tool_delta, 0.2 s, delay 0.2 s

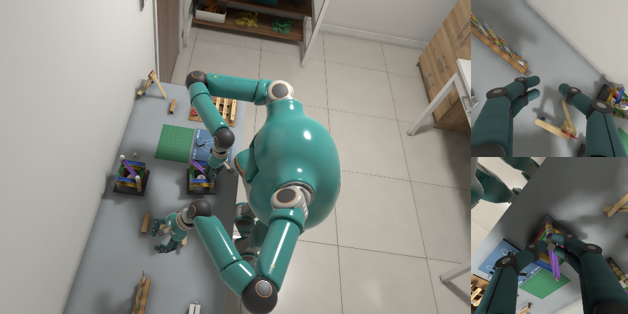R 93 1278 809, -6 100 0, -73 -4 -68, 8, tips 0 -13 146, 12 12 147, -12 13 147. L -93 1209 489, -55 83 -8, -49 -24 84, 29, tips 0 24 145, 12 -23 146, -12 -23 146. Base. Camera 1421, 11 81 57, 99 -14 0

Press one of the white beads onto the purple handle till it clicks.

R499500509499500500492t500507497i500495498m500495498 L500500500500500500501t500500500i500500500m500500500 B500500500
